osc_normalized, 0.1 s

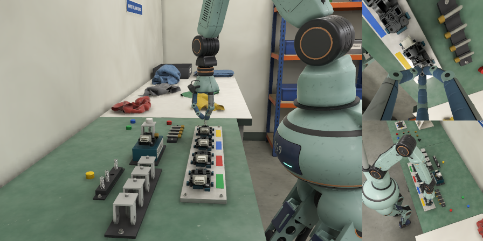R 221 -312 70, 0 1 -100, 26 -97 -1, 4, tips 0 -11 146, 9 5 146, -8 5 146. Base. Camera 471 773 364, -14 -95 -27, -99 15 -2

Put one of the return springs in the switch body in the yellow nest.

[-0.001, 0.001, -0.006, 0.000, 0.000, 0.000, 1.00, 0.000, 0.000, 0.000, 0.000, 0.000, 0.000, 0.000, 0.000, 0.000, 0.000, 0.000, 0.000]
